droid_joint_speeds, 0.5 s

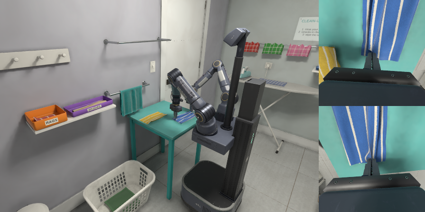R joints 18 41 24 114 -56 44 -39, 415 -189 32, -1 0 -100, 100 -5 -1, 2. L joints -12 52 14 101 -44 45 -35, 441 36 31, 0 0 -100, -100 5 0, 2. Torso joints 440. Base. Camera -467 1231 796, 62 -67 -40, -73 -68 1

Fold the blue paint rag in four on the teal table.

[0.01, 0.00, 0.00, 0.00, 0.00, 0.00, -0.01, 0.97, 0.00, -0.03, 0.04, -0.06, 0.04, 0.08, -0.05, 0.98, 0.000, 0.000, 0.000, 0.000]
